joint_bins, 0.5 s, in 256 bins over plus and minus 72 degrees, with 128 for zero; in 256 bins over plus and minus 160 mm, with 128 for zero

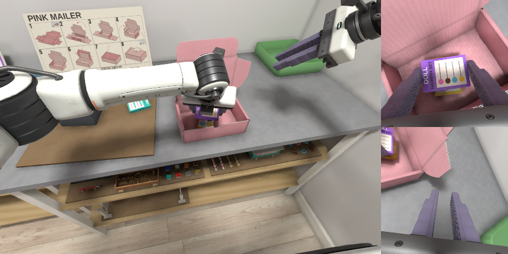R joints 49 60 -19 97 -99 80 -46, 582 -344 1006, 59 38 -71, 78 -47 41, 22. L joints 87 -3 -92 79 -124 75 70, 553 -130 866, 52 -16 -84, -29 -96 0, 78. Torso joints 291. Base. Head -9 49. Camera 148 -12 1257, 65 -10 -75, -15 -99 0

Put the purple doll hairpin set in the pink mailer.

128 128 128 128 128 128 128 43 123 126 125 123 124 123 128 183 128 128 128 128 128 128
